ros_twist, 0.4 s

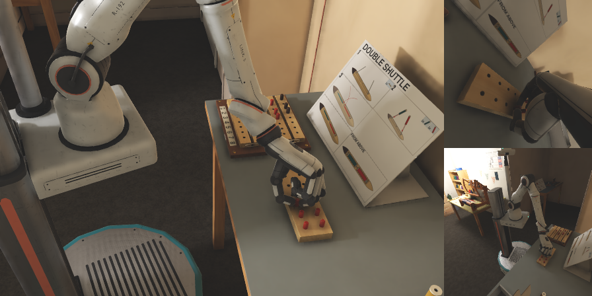R 467 -333 27, -22 -39 -89, 79 -61 7, 0, tips 25 52 154, 26 79 156, 9 61 99, -14 57 89, -30 56 79. Camera -36 -864 834, 35 67 -66, 89 -46 2

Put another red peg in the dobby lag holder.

twist: {linear: {x: 0.002, y: 0.000, z: 0.062}, angular: {x: 0.00, y: 0.00, z: 0.00}}
gripper: {position: 0.001}
thumb: {thumb_x: 0.000, thumb_y: 0.003, thumb_z: 0.000}
index: {index_x: 0.001, index_y: -0.001, index_z: -0.004}
middle: {middle_x: 0.000, middle_y: 0.000, middle_z: -0.013}
ring: {ring_x: 0.001, ring_y: 0.003, ring_z: -0.012}
little: {little_x: -0.002, little_y: 0.002, little_z: -0.006}
